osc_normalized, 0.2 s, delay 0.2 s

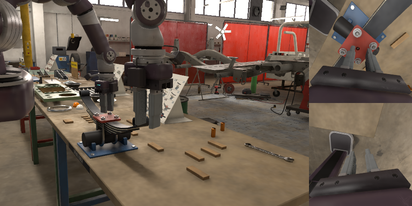R 343 -302 270, 1 1 -100, 35 -94 0, 28. L 472 259 165, 0 0 -100, 88 48 0, 31. Base. Camera 60 -788 425, 51 83 -20, 85 -52 2

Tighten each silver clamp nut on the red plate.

[0.000, 0.000, 0.000, 0.000, 0.000, 0.000, 0.40, -0.069, -0.086, -0.003, 0.003, 0.002, 0.203, 0.35, 0.000, 0.000, 0.000]
